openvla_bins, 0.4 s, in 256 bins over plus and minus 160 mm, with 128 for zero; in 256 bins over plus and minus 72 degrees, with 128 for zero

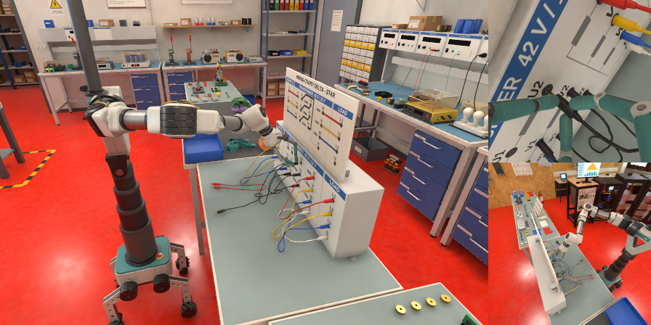R 213 4 1228, 58 64 50, -78 61 12, 15, tips 0 -21 199, 10 1 196, -10 1 196. Base. Camera 1619, -1 -88 -48

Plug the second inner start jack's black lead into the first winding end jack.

137 126 130 128 128 128 17 128 128 128 128 128 128 128 128 128 128 128 128
